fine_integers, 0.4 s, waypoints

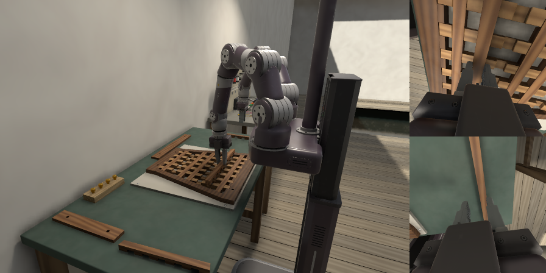R 339 -554 131, 0 0 -100, 0 -100 0, 34. L 295 -22 71, -10 0 -99, 99 0 -10, 21. Base. Camera -40 1000 566, 36 -87 -33, -92 -39 1
33899,-55365,13096,-31390,-14,34,3428,29479,-2156,7073,-21639,-21748,1163,2123,0,0,0

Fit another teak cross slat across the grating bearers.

33914,-55329,13115,-31392,-13,20,3428,29040,-2018,5765,-21642,-21744,1167,44,-13,-28,0
